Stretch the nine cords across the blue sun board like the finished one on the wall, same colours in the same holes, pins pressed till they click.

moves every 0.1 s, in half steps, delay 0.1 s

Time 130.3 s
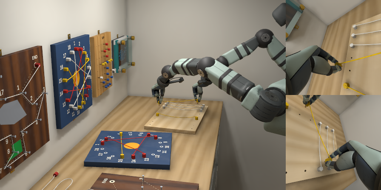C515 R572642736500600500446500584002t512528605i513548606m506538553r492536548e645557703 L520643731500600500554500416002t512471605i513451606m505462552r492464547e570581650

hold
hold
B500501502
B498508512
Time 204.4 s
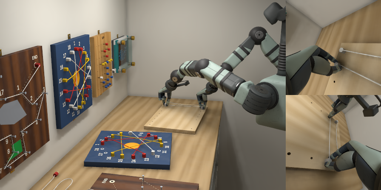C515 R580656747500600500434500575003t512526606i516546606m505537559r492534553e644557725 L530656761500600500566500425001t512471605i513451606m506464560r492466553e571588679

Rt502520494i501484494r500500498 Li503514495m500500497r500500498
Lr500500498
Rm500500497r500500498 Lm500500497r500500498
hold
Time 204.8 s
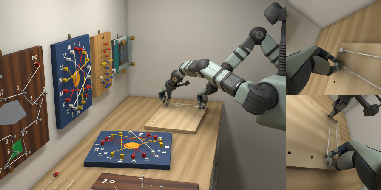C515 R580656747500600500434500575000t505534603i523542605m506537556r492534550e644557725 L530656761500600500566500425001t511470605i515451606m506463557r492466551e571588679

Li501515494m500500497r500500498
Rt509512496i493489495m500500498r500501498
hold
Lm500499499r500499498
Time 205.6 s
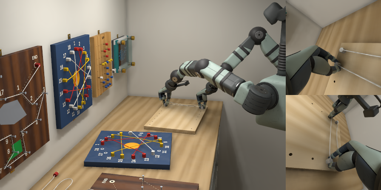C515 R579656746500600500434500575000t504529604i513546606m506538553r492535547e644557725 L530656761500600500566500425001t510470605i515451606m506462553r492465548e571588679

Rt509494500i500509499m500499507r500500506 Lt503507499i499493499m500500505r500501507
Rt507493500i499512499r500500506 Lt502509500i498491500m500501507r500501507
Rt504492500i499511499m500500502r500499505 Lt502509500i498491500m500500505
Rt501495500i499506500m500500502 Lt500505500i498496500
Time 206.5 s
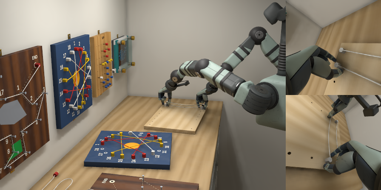C515 R580656747500600500434500575015t513520605i513559605m506536561r492534556e644556725 L530655761500600500566500425015t513479604i512441605m506463562r492466556e571588679

R502476498 L504476497
R502472498 L504470497
R502468500 L504466497
R502470500 L502470498
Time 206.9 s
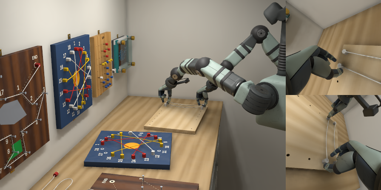C515 R580651747500600500434500575014t513521605i513558605m506536562r492534556e647554724 L530651761500600500566500425015t513479604i512441605m506463562r492466556e572585679

R502476498 L502476498
R502484498 L502486498
L502492498
hold
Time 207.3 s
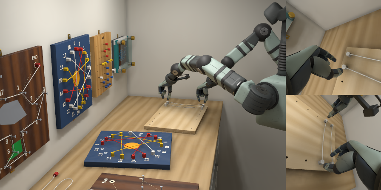C515 R580647747500600500434500575014t513521605i513558605m506536562r492534556e649552723 L530646761500600500566500425015t513479604i512441605m506463562r492466556e573584679

hold
R502502500 L502504498
R502508498 L502508498502500500500
R500518498 L500518498
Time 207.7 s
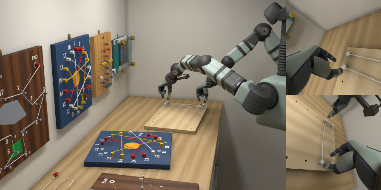C515 R580647747500600500434500575014t513521605i513558605m506536562r492534556e649553724 L530647761500600500566500425015t513479604i512441605m506463562r492466556e573584679

R500526498t500502500i500499500 L500526498t500499500i500503500
R500532500t500505500i500496500 L502532498t500496500i501506500
R502532500i500496500 L502532500
R504524499t499505500i500495500 L502524498t500496500i501506500
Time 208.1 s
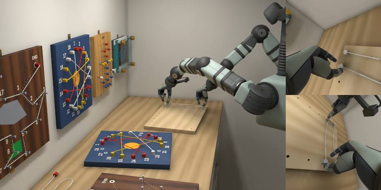C515 R580653747500600500434500575011t513523605i513557605m506536562r492534556e645556725 L530653761500600500566500425011t513477604i513445606m506463562r492466556e571587679

R502514498t499504500i500495500 L502514498t500497500i500506500
R502506498t500504500i501495500 L502506498t500497500i500506500
Rt500499500i500495500 Lt499497500i500506500
Ri500495500 Lt499500500i501503499
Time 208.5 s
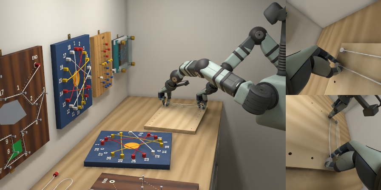C515 R580656746500600500434500575004t512527605i513551605m506536562r492534556e644557725 L530656761500600501566500425005t513474604i513451606m506463562r492466556e571588679

Rt500502500i500499500 Lt500494499i501508498r500500499
Rt501509498i501495498m500500499r500500499 Lt501488497i502513495m500500497r500500497
Rt502514496i502490496m500500497r500500497 L504498497t502485495i503515494
Rt501516495i502487495
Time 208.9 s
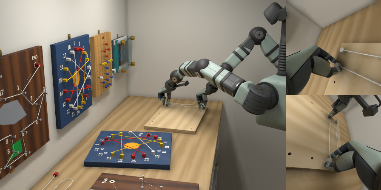C515 R580656746500600500434500575003t513527605i513549605m506537562r492534555e644557725 L530656761500600500566500425003t512473605i513453606m506463560r492466554e571588679

Rm500500497 Lm500500497r500500498
Rm500500497r500500498 Lt502487496r500500498
Rr500500498 Li500515494m500500497r500500498
Rm500500497r500500498
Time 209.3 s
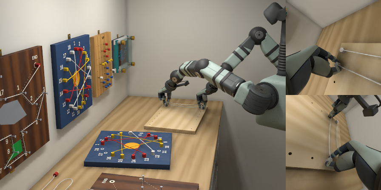C515 R580656746500600500434500575002t512528605i513548605m506537558r492534552e644557725 L530656761500600500566500425002t511472604i516453606m506463557r492466551e571588679

Lm500500498r500500498
Rm500500497r500500498
Lm500500498r500500498
hold
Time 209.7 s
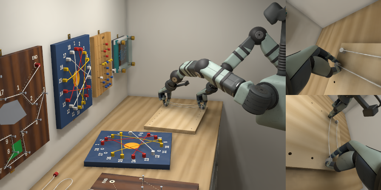C515 R580656746500600500434500575002t512528605i513548605m506537554r492534549e644557725 L530656761500600501566500425002t511472604i515452606m506463554r492466549e571588679

Rm500501498r500501498
Lm500499499r500499499
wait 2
Rr500501499
Lr500499499
R502496500 L502496498
R502490500 L502490498
R502480500 L502480498
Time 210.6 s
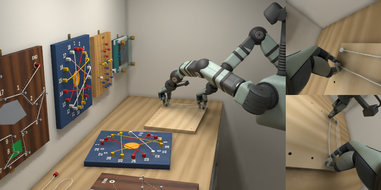C515 R580656746500600500434500575003t512528605i513548605m506538553r492536547e644556725 L530656761500600500566500425003t511472604i515453606m506462553r492465547e571588679

R502466500 L504466497
R498456498500498500500 L497456492
R492450499500494500500 L488452485500502500500
R478454501500488500500 L470456472500504500500
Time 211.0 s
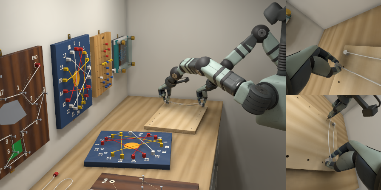C515 R579650747500600500434500575003t512528605i513548605m506538553r492536547e647554724 L530650761500600501566500425003t511473604i515453606m506462553r492465547e572585678

R462464505500482500500 L450466458500506500500
R446478507500476500500 L434480446500508500500
R435490509500472500500 L427492437500508500500
R427498510500470500500 L426498429500508500500
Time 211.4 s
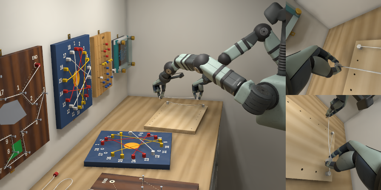C515 R572643748500600500425500566003t512528605i513548605m506538553r492536547e648553725 L520643753500600500563500422003t511473604i515453606m506462553r492465547e567581672

R421498512500470500500 L430498426500510500500
R417498513500470502500 L434498426500510502500
R417498513500470502500 L440498429500508500500
R423498512500472502500 L449498436500508500500
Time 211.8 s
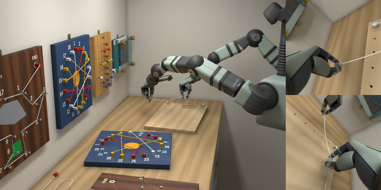C515 R552642751500600500411500546003t512528605i513548605m506538553r492536547e638564729 L503643737500600500557500418003t511473604i515453606m506462553r492465547e558581659

R431498509500476502500 L461498447500508500500
R448498507500484502500 L475498461
R472496504500490500500 L487498476500502500500
R490496503 L496496488
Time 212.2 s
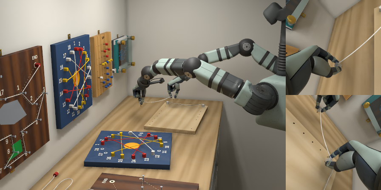C515 R539643753500600501405500532003t512528605i513548605m506538553r492536547e631574730 L494643727500600500554500416003t511473604i515453606m506462553r492465547e555582653

hold
R502498500500500502500
hold
L504500499
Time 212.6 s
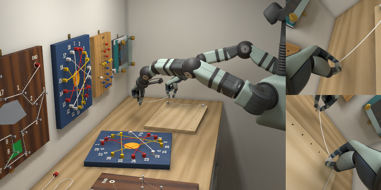C515 R538642753500600500405500530003t512528605i513548605m506538553r492536547e631575730 L494643726500600500553500415003t511473604i515453606m506462553r492465547e555582653

hold
hold
R506498501 L506498499
hold
hold
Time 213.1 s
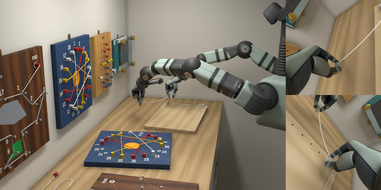C515 R538642753500600501405499530003t512528605i513548605m506538553r492536547e631575730 L494643726500600500553500415003t511473604i515453606m506462553r492465547e555582653

hold
B499504505
B494515518
L502498498 B488529535
L498498488 B484540549
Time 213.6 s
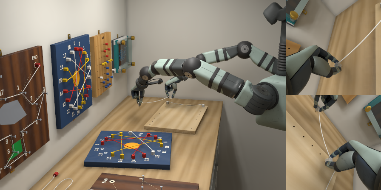C515 R534643747499600500404499527003t512528605i513548605m506538553r492536547e625575722 L491643718500600499556500417003t511473604i515453606m506462553r492465547e553582642

B482545555
B483542551
B487532538
B494517520
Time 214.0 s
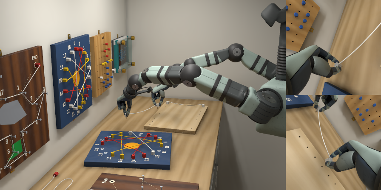C515 R514642704500600501401500512003t512528605i513548605m506538553r492536547e609575698 L476643670501600501568501427003t511473604i515453606m506462553r492465547e550582608

B498509511
B498516519
B495530535
B492543548
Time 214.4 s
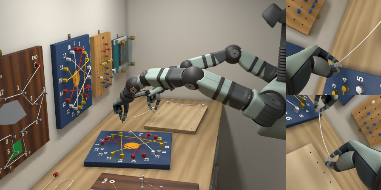C515 R511643698499600499400499509003t512528605i513548605m506538553r492536547e606575694 L474643661500600499571500429003t511473604i515453606m506462553r492465547e549582602

B491548552
B492544548
B495532536
B497516519
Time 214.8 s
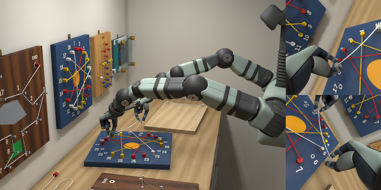C515 R495642649500600501400500493003t512528605i513548605m506538553r492536547e589574663 L464643607500600502581501442003t511473604i515453606m506462553r492465547e548582562

hold
hold
hold
hold
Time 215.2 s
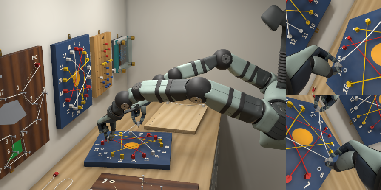C515 R494642648499600500400499491003t512528605i513548605m506538553r492536547e589575662 L465643606500600500582500443003t511473604i515453606m506462553r492465547e549582561

hold
hold
hold
hold
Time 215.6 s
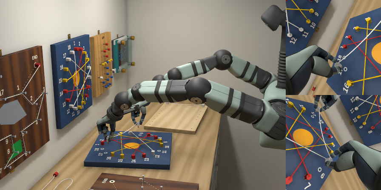C515 R494642646500600500400500491003t512528605i513548605m506538553r492536547e588575661 L464643604500600501582500443003t511473604i515453606m506462553r492465547e549582561

hold
hold
hold
hold
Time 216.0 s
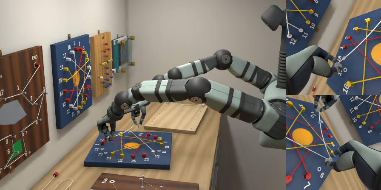C515 R494642646499600500400499491003t512528605i513548605m506538553r492536547e588575661 L464643604500600501582500443003t511473604i515453606m506462553r492465547e549582561

hold
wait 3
R507498505498500502500 L502498500502500500500
R509500511496500503500 L500500498
R513506519493500505500 L497506492504500499500
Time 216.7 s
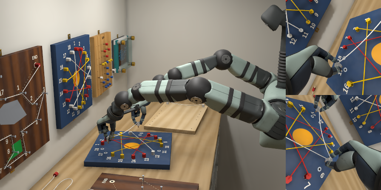C515 R494642646499600500400499491003t512528605i513548605m506538553r492536547e589574662 L464643604500600501582500443003t511473604i515453606m506462553r492465547e549582561

R515516522491500505500 L495512491506500501500
R513526521493500505500 L495520493506500501500
R510532513 L497526496504500499500
R507532507498500500500 L502528498502500500500
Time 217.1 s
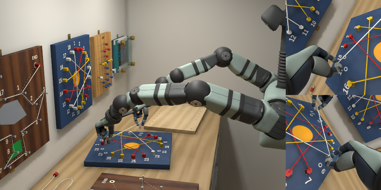C515 R496646650495600494401495491002t512528605i513549605m506538553r492536547e590573668 L462646603500600505582503443003t511473604i515453606m506462553r492465547e547586559

R504528503 L502522500
R504518501 L504514499
R504508501 L504506499
hold
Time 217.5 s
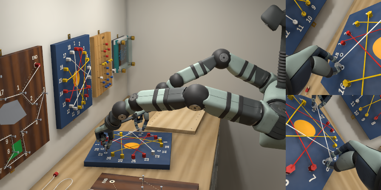C515 R497652651496600494401495491002t512528605i513549605m506538553r492536547e589575669 L462651602500600506582503443003t511473604i515453606m506462553r492465547e547587558

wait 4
R502498500 L504496501
hold
hold
hold
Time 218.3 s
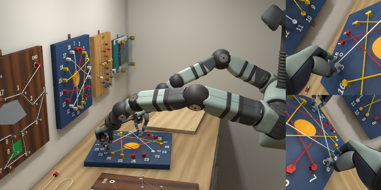C515 R497652651496600494400495491002t512528605i513549605m506538553r492536547e589575669 L462651602500600506582503443003t511473604i515453606m506462553r492465547e547587558

L502498500
R504500503
R503502504 L502500500
R501504504 L500504500
R498506502 L500506500
R498506502 L500508500
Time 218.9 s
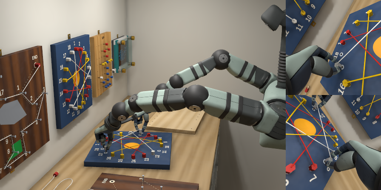C515 R496653651496600494400495491002t512528605i513549605m506538553r492536547e588576669 L461652602500600506582503443003t511473604i515453606m506462553r492465547e546588558

R500506502500500502500 L502508500
R504508501 L504506499
L504506499
R504508501
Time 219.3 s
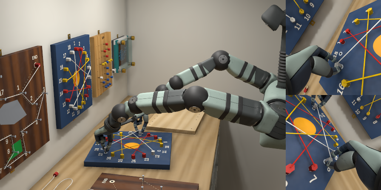C515 R496654651495600494401494491002t512528604i513549605m506538553r492536547e588577669 L462653602500600506582503443003t511473604i515453606m506462553r492465547e546589559

hold
hold
hold
Rt502517494i503484494 Lt503484495i502518493r500499500
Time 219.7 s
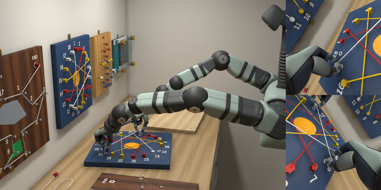C515 R496654651494600494401494491002t512529604i513549605m506538553r492536547e588577669 L461653602500600506582503443003t511473604i515453606m506462553r492465547e546590559

R504506501500502498500i503484493r499501500 L502504502500498500500t503483494i502518492
R504508501500510498500i503483493 L502504502500490500500i503519492
R504508501500518500500t502517494 L502504500500482500500
R504508501500524500500 L504504499500476500500
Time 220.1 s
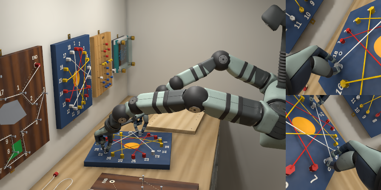C515 R496654651494600494400494498002t512529604i513549605m506538553r491536547e588577668 L461654602500600506586503448003t511473604i514453606m506462553r492464547e546589559

R504508501500528500500 L504504499500472498500
R504508499500522498500 L502504502500478498500
hold
R502506502500494500500 L502504500500506500500
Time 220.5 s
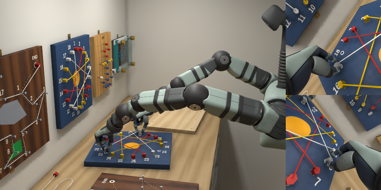C515 R496654651494600495401494512002t512529604i513549605m506538553r491537547e587577665 L461654602499600506592503461002t510473604i515453606m506462553r492464547e547588560

R504506503500482500500 L504506499500518500500
R504506503500472498500 L502506500498528500500
R503508504500464498500 L502506500498536500500
R503508504500462500500 L502506500500538500500
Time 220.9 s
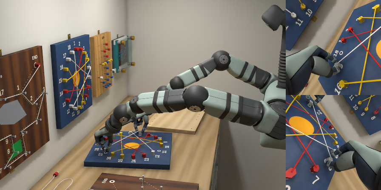C515 R496655651495600494400494493002t512529604i513549605m506538553r491537547e587577668 L461654602500600506583503445002t511473604i515453606m506462553r492464547e546590559

R504508503500464500500 L504506499500536500500
R504508501500468498500 L504506499500530500500
R504508501500478498500 L502506500500522500500
R504508501500494498500 L502508500500506498500
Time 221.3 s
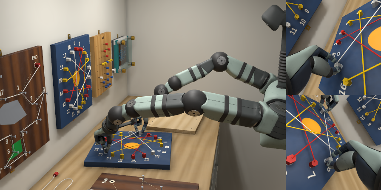C515 R496655651496600493404494472002t512529604i513549605m506538553r491537547e587580672 L461654602501600506570504429002t511473604i515453606m506462553r492464547e545594560

R504508503500510500500 L504506499500490498500
R504510501500524500500 L504506499500476500500
R504510501500532498500 L504506499500470500500
R504508501500524498500 L504506499498476500500
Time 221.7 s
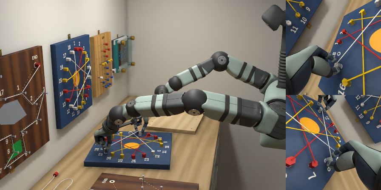C515 R496655651495600493401494486002t512529604i514549605m506538553r491537547e587578670 L461654602500600506579504438002t510472604i515453606m506462553r492464547e546591559

R504508501500512498500 L502506500498488498500
L502506500500496498500
hold
hold
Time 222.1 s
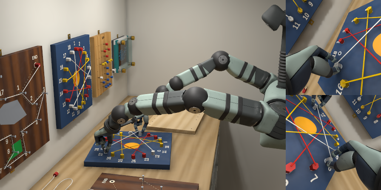C515 R496655651495600493401494491002t512529604i514549605m506538553r491537547e587578669 L461654602500600506582503443002t510472604i515453606m506462553r492464547e546590559

Rt501509498i501491497 Lt502491498i500510497
Rt501500500i500499500 Lt499500500i500501500
Rt500499500i500501500 Lt500501500i500499500
hold
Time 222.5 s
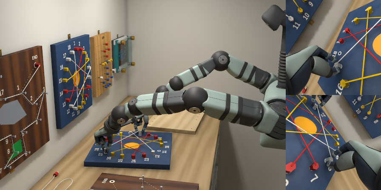C515 R496656651495600494401495491004t512528605i513551606m506538553r491537547e587578669 L461655602501600506582503443004t509474604i515452607m506462553r492464547e546590559

Rt500499500i500500499 Lt501501500
Rt500499500 Li500499500
R504498501t500495500i500504500 Lt501505500i500495499
Ri499505500m500500502r500499504 Lt502505500i499491498m500501504r500501504
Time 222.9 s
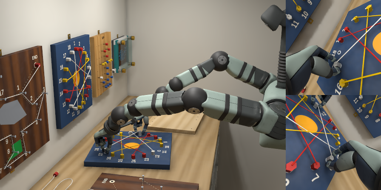C515 R496656651495600494401495491007t512526605i513553605m506538553r491537547e587578669 L461655602501600506582503443007t510475604i515450606m506462553r492464547e546590559

Rt501497500m500499506 Li498493499m500502506r500503505
Ri500501500m499500506r500499504 Lt502501500i498497500m500502506r500502506
R502496500m500500503r501499504 Lt501499500m499500505r500501504
R502494500i500499500m500500502r501499504 L504494501t501498500m499499504r500500503
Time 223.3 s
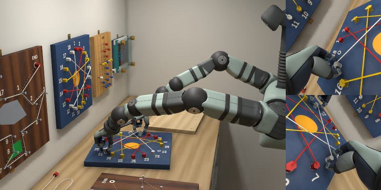C515 R496656651495600494401495491011t512523605i513556605m505537558r491535552e587578669 L461655602501600506582503443012t512479604i513444605m506464559r492466553e546590559

R502486502m500500502 L504486501m500500502r500500502
R504478501r500499502 L504478499m500500502
R504474501504500501500t500504500i500496500m500500503 L504474499498500502500t501497500i500503500r500500501
R502476500508502501500t500505500i500494500 L506476501497500506500t500496500i500505500
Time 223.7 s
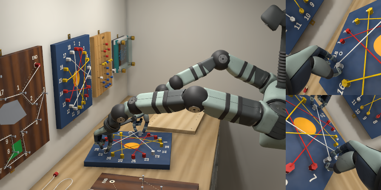C515 R496652651495600495401494491010t512524605i513555606m505537560r492534555e588576669 L461652602500600506582503443010t512477604i513444605m505464562r492466555e546588559

R500484498508502501500t500505500 L508484501495500507500i500505500
R498492500506500501500t500505500i501494500 L506490499t500496500i500506500
R500496502t500505500i501494500 L504496501498500502500t500497500i500506500
R502498502502500500500t500505500i501494500 L502498502498500502500t500497500i500506500
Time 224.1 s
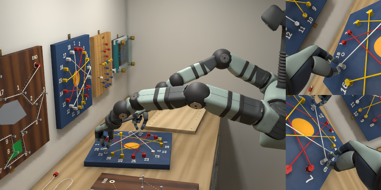C515 R496650651494600499401494491000t513530605i513548606m506537562r492534555e589575666 L462650602497600503582504443002t513472604i513451606m505464563r492466555e547586558

Rt500505500i501494499 Lt500496500i501506499
Rt500505500 Li501505499
Rt500503499i500496499 Lt500496500
Rt500503499i500496499m500500499r500500499 L504498501t500496500
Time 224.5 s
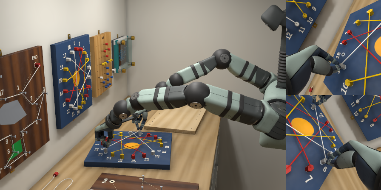C515 R496650651495600500401495491000t513534605i514544606m506537562r492534555e589575666 L461650602496600503582505443000t513469604i514457605m505464563r492466555e547585558

Rt500503499m500500498r500500498 Lt500496500
R502500500 Lt500495500
R502502500i501496499m500500498r500501498 L504500501t500497499i500503499m500500499r500500499
R504504499500500498500 L504504501t500497499m500500498r500500498
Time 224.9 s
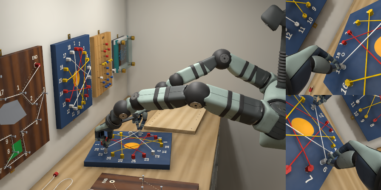C515 R495650651495600500401495491000t512534605i514543605m506537560r492534553e588575666 L462650602496600503582505443000t513466605i514456605m505464562r492466555e547585558

R504506501t501504499 L502506502i500504499
R502506502 L502506502m500500498r500500498
R502506502i500496499 L504506501
R504508501 L504508501m500500499
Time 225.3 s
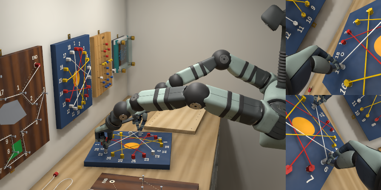C515 R496651651495600500400495491000t513534605i514542605m506537559r492535552e588576665 L462651602496600503582505443000t512466605i514457605m505464560r492466553e547586558

R504510503 L502508500
R503514504 L502510500500498500500m500500499
R503518504 L502514498
R502522502500506498500 L502518498500494500500
